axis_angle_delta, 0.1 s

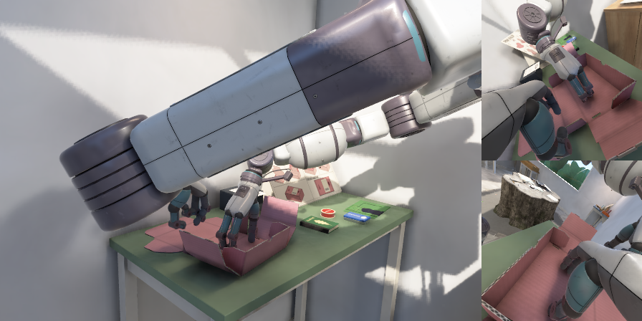R 624 -33 822, 0 0 -100, -17 98 0, 80, tips 22 8 153, 30 110 154, 6 107 153. L 700 94 879, -2 8 -100, -14 99 9, 18, tips 24 -31 133, 25 -85 135, 9 -54 93. Base. Camera -67 669 1267, 69 -69 -21, -70 -71 3

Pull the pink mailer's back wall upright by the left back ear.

right position: -0.1 -0.3 -1.8; rotation: -0.99 -0.12 0.01 2.2; gripper: 8.3; thumb: -0.1 -0.1 0.0; index: 0.0 -0.1 0.0; middle: 0.0 0.3 0.1
left position: 0.1 0.1 -0.3; rotation: -0.49 -0.87 0.03 0.1; gripper: 1.8; thumb: 0.0 0.0 0.0; index: 0.0 0.0 0.0; middle: 0.0 0.0 0.0
base: 0.0 0.0 0.0
